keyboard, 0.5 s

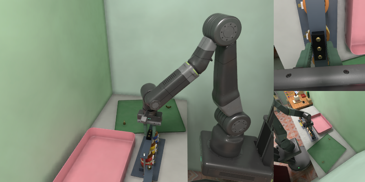R 47 640 745, 0 100 0, -97 0 26, 29. Base. Camera 795, -1 48 88, 100 3 0

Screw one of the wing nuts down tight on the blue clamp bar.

> d26 r36 w71 q14
